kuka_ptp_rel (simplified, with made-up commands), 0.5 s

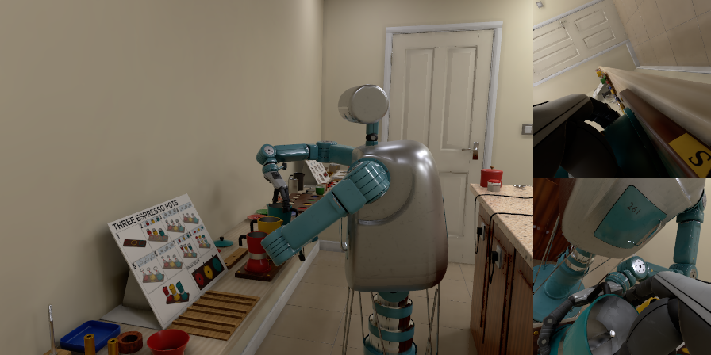R joints 103 47 -93 93 130 -86 -87, 439 -189 175, -1 1 -100, -65 76 2, 95, tips 15 -9 124, 24 102 125, 6 100 125. L joints 60 6 -98 100 -22 -42 0, 432 -186 46, 90 -29 -34, 31 95 0, 86, tips 15 5 124, 24 -97 125, 6 -96 126. Torso joints 260. Base. Camera -18 1403 551, 30 -94 -16, -95 -31 0

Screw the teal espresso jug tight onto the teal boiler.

R: PTP_REL {A1 -0.04, A2 0.74, A3 0.05, A4 1.04, A5 -0.46, A6 1.38, A7 1.61}
R: GRIP(75.0)
R: SET_thumb({thumb_x 2.0, thumb_y 39.5, thumb_z -1.3})
R: SET_index({index_x -1.6, index_y -24.9, index_z 3.4})
R: SET_middle({middle_x 0.0, middle_y -15.2, middle_z -0.5})
L: PTP_REL {A1 0.01, A2 0.02, A3 -0.01, A4 0.11, A5 0.00, A6 -0.08, A7 -0.03}
L: GRIP(71.3)
